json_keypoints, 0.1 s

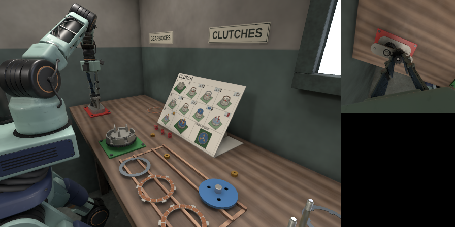R 301 574 144, 0 0 -100, 61 -79 0, 27. Base. Camera 64 -641 417, 52 78 -35, 83 -56 0
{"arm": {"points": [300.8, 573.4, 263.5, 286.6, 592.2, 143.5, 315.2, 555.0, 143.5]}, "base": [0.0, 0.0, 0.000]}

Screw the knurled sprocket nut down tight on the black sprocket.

{"arm": {"points": [300.6, 573.6, 263.6, 296.6, 594.4, 143.7, 305.0, 553.0, 143.6]}, "base": [0.0, -0.1, 0.000]}
